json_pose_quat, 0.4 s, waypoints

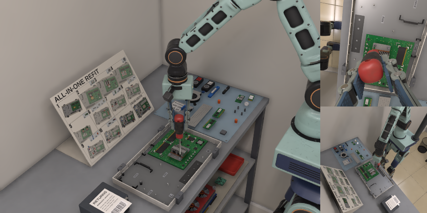R 440 158 195, -3 -1 -100, 90 43 -3, 30. Base. Camera -136 1072 1077, 47 -65 -60, -83 -56 -3
{"arm": {"position": [0.440, 0.158, 0.195], "rotation": [0.011, -0.536, -0.844, 0.011], "gripper": 0.030}, "base": [0.000, 0.000, 0.000]}

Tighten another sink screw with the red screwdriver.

{"arm": {"position": [0.440, 0.159, 0.194], "rotation": [0.006, -0.106, -0.994, 0.011], "gripper": 0.021}}
